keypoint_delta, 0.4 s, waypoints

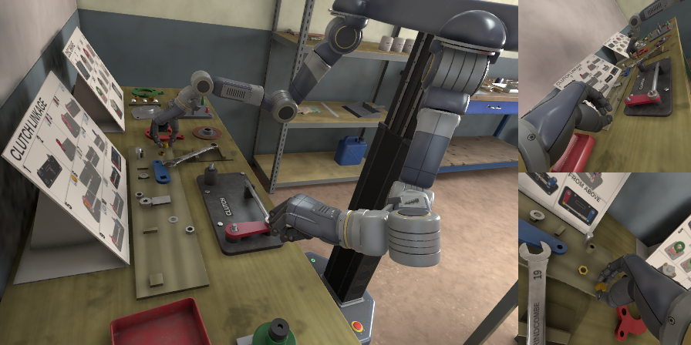R -244 511 966, 0 100 0, -97 0 -26, 16, tips 15 31 125, 24 61 126, 7 62 126, -10 40 66, -21 39 59. L 104 399 455, -39 88 27, 73 47 -50, 3, tips 15 -37 125, 24 -56 126, 6 -56 126, -10 -40 66, -22 -39 60. Base. Camera 527, 8 51 85, 99 -15 0

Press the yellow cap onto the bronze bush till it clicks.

R500501500485499496516499504t502518494i499492497m499494497r500500496l501500496 L500500500496498502503502498t500500500i500500500m500500500r500500500l500499500 B500500500
